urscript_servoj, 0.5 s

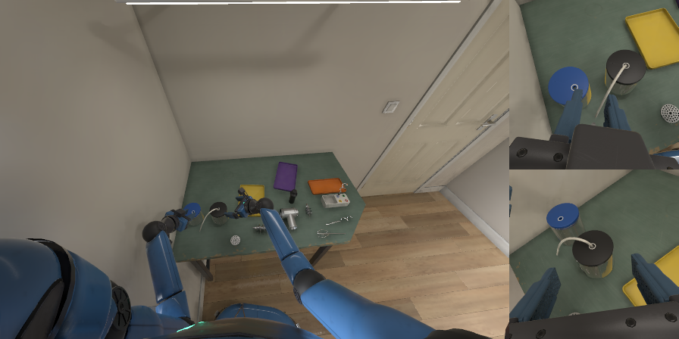R joints -29 19 70 39 -53 126, 559 173 201, 29 73 -62, 93 -37 0, 94. L joints 36 -8 111 32 -69 -60, 483 371 222, 71 -10 -69, -29 -94 -17, 31. Torso joints 845. Base. Camera 110 9 971, 68 8 -73, 11 -99 0
servoj([-0.4978, 0.3375, 1.2249, 0.6887, -0.9179, 2.1978]) # right
rq_move(0) # right
servoj([0.6277, -0.1480, 1.9355, 0.5610, -1.2028, -1.0491]) # left
rq_move(170) # left
set_torso([0.845])
set_base([0.000, 0.000, 0.0000])

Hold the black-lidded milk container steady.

servoj([-0.5619, 0.4273, 1.0517, 0.6695, -0.8133, 2.2156]) # right
servoj([0.6955, -0.2272, 1.8772, 0.8110, -1.0603, -1.3547]) # left
set_base([0.000, 0.000, 0.0001])
